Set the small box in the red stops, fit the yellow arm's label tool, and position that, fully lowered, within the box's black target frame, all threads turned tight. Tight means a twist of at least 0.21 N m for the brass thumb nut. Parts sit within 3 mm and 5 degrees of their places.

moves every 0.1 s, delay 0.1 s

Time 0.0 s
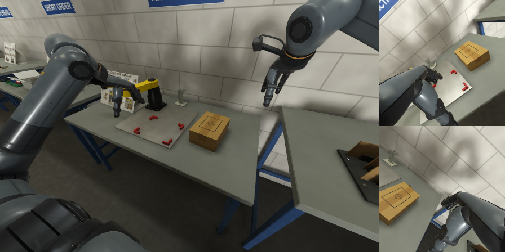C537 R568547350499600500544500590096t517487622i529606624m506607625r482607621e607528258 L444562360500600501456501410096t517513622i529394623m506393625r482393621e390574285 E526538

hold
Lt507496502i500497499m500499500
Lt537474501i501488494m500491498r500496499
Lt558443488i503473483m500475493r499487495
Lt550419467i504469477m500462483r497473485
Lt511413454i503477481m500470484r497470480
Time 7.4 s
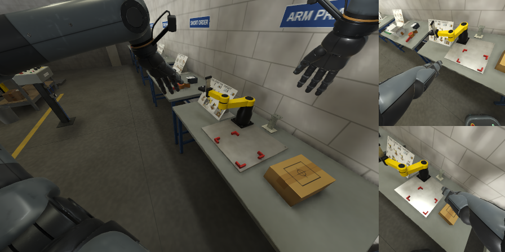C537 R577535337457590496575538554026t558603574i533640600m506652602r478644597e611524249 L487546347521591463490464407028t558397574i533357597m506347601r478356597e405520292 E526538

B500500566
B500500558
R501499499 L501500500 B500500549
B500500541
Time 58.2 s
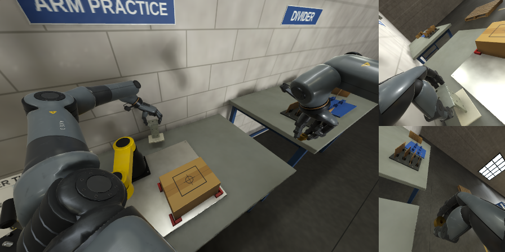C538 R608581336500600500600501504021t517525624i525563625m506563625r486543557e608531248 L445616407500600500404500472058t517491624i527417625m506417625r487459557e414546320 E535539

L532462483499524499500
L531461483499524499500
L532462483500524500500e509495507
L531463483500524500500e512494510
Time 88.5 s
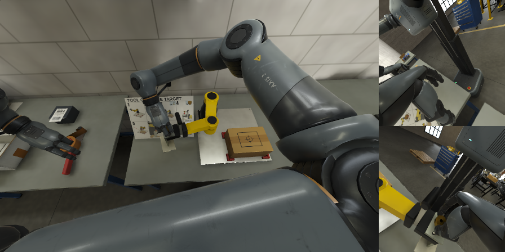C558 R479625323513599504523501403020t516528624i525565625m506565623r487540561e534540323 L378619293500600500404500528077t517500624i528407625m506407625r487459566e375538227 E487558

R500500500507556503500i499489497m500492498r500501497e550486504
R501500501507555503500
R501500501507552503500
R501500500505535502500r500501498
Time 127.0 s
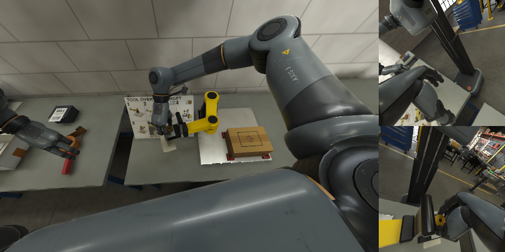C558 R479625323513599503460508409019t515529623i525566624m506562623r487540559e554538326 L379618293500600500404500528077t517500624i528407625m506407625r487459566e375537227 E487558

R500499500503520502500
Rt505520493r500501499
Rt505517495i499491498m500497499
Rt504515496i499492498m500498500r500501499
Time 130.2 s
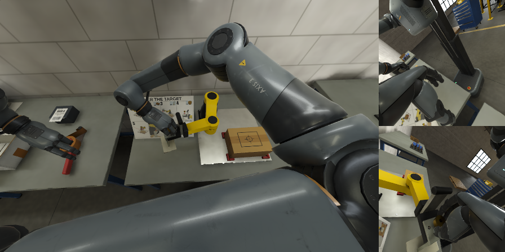C558 R479626322512599504580493440023t517527624i525568625m506565625r487540566e525541320 L379619293500600500404500528077t517500624i528407625m506407625r487459566e375538227 E487558

R500500501507556503500m500490496r500500497e541501512
R500500501507556503500i499485496m500490496r500500497
R500500501507556503500r500500497
R500500501507556503500r500500497e551487503
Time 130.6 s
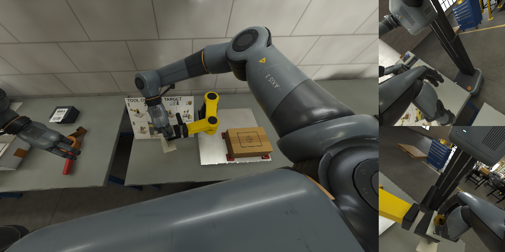C558 R479627323513599504510503401019t515530623i525567624m506563623r487540562e541543325 L379620293500600500404500528077t517500624i528407625m506407625r487459566e375538227 E487558

R500500501507554504500t505525491r500500497
R500500501506550503500
R499499501504531502500
R499499500502511502500m500492497r500501498
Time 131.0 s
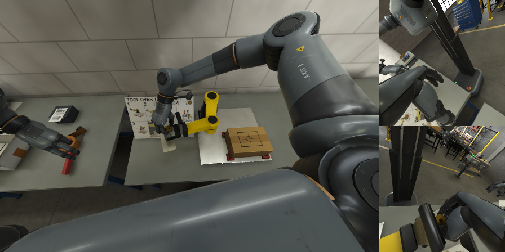C558 R479626323513599503436511424018t515529623i525566624m506562623r487540559e560536325 L378618293500600500404500528077t517500624i528407625m506407625r487459566e375537227 E487558

hold
hold
Rt504520494i499490497m500494498r500501500
R500500499500497499500t501507498i500497499m500498499r500500501
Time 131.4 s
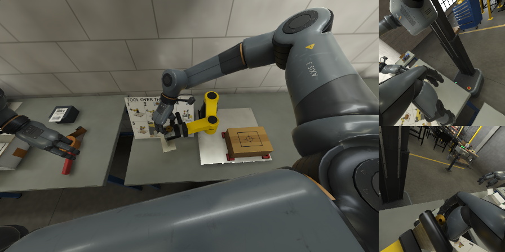C558 R479626323511599503429510431018t515529623i525566624m506561623r487541557e563536325 L379618293500600500404500528077t517500624i528407625m506407625r487459566e375537227 E487558

R500500499500491499500t500499500i500501500m500501500
R500500499499484499500t500499500i500501500m500501500r500499500
R500500499497468498500t500499500i500502500m500502500
R500500499495452498500t500499500i500502500m500503500
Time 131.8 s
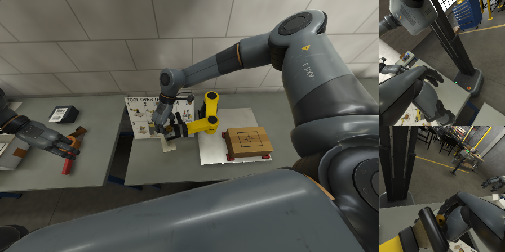C558 R479626323512599503438510422022t516526624i525568624m506562623r487541558e561537325 L379618293500600500404500528077t517500624i528407625m506407625r487459566e375537227 E487558

R500500499493445497500t500498500i500503500m500503500
R500500498493444497500t500498499m500503500
R500500498494444497500i500499500
R501499499494444497500t500499500m500502500r500500504e455498489
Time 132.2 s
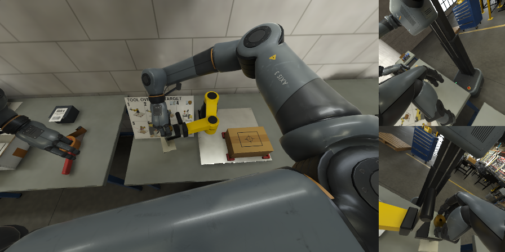C558 R479626323511599503509502400028t515524623i526571624m506566623r487541557e543543325 L379619293500600500404500528077t517500624i528407625m506407625r487459566e376537227 E487558

R502499499494444497500t501500501m500502501r500499506
R501499499494444497500r500500507
R501500500495446497500r500500505
R501499500495451498500m500501500r500500503
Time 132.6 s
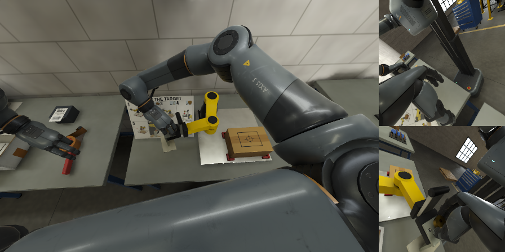C558 R479626322511599503579492440029t516524624i526569624m506569624r487540563e526541321 L379619293500600500404500528077t517500624i528407625m506407625r487459566e375537227 E487558

R501499500497469498500r500500502
hold
R501500501i500501500
hold
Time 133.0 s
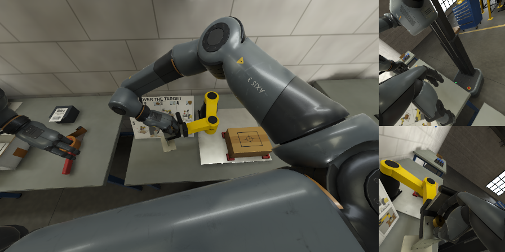C558 R479626322512599503598488483029t516524624i526569624m506569624r487540566e521537318 L379619293500600500404500528077t517500624i528407625m506407625r487459566e376537227 E487558

hold
hold
R500500501500502501500t501501499i500496500m500496500
R500501501501504501500
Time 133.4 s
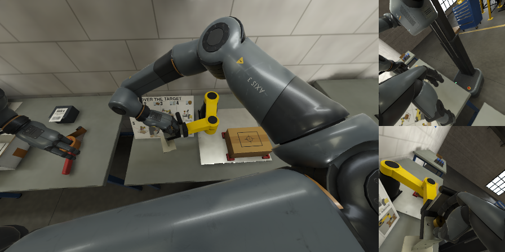C558 R479626322512599503598488482030t516524624i526570624m506569624r487540566e521537318 L379619293500600500404500528077t517500624i528407625m506407625r487459566e376537227 E487558

R500501501501508500500t500501500i500496500m500496500
R500500500502515500500t500499500i500496500m500496500
R499500500504531502500t500503500i500499500m500499500e509507505
R499500500506547503500t501513497i500495499m500494498r500500498
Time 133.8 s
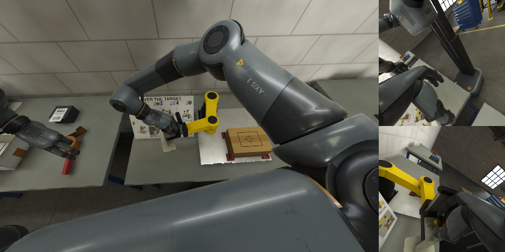C558 R479626323512599504595489470025t517524623i525566625m506566625r487540566e522539318 L379619293500600500404500528077t517500624i528407625m506407625r487459566e375537227 E487558

R499501500506554503500t502523493i499490496m500490495r500500497
R499501500506556503500t502524492i499487496m500488495
R499500500506556502500t502524492i499486496m500488495r500500497
R499500500506556502500r500500497e542496509
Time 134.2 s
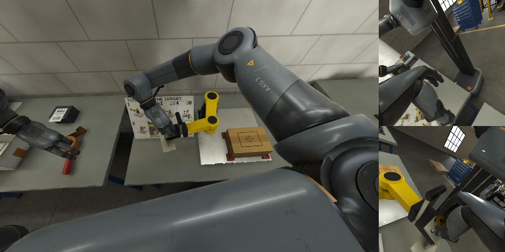C558 R479626323512599504548498412020t517528623i525566624m506564623r487540564e533543323 L379619293500600500404500528077t517500624i528407625m506407625r487459566e375537227 E487558

R499500500507556503500m500489496
R500500501507555503500t504525491r500500497
R500501501507554503500
R500500501506549502500
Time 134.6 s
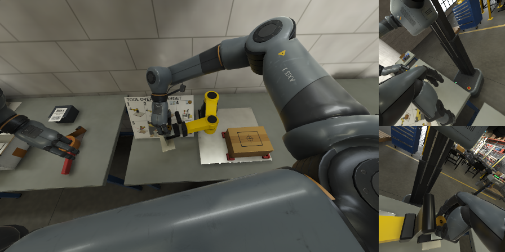C558 R479625323512599503468507406020t516527623i525564624m506563623r487540561e552539326 L379618293500600500404500528077t517500624i528407625m506407625r487459566e375537227 E487558

R501500501504531502500t504526491r500501498
R501500501502511501500
hold
Rr500501499
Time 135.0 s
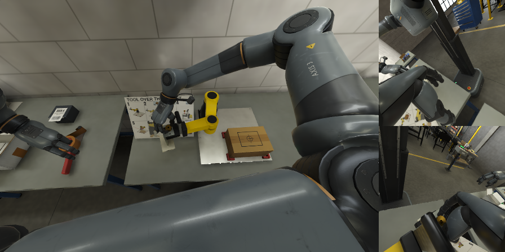C558 R478625323511599503428510432020t516527623i525564624m506563623r487541558e563536325 L378618293500600500404500528077t517500624i528407625m506407625r487459566e375537227 E487558

Rt503520494i499491498m500492498
Rt501507498i500497499m500497499
R501501501500497499500t500499500i500501500m500501500r500499501
R500501500500491499500t500499500
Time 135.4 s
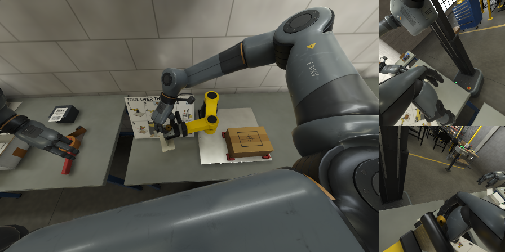C558 R478625324511599503429510431021t516526623i525565624m506564624r487542557e564536325 L379618293500600500404500528077t517500624i528407625m506407625r487459566e375537227 E487558

R500501500499484499500t500498500i500501500m500501500
R501501500497468498500t500498500i500502500m500502500
R501501499495452497500t500498500i500502500m500502500
R500500499493445497500
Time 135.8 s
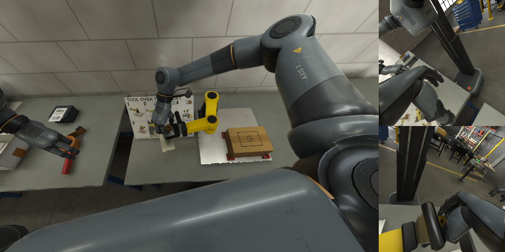C558 R479625323512599504458508410027t516524623i525567624m506567624r487541558e557538326 L378618293500600500404500528077t517500624i528407625m506407625r487459566e375537227 E487558

R499499499493444497500m500501499
R500499498494444497500e451502492
R501499498494444497500m500501500r500500502
R501499499494444497500r500499504
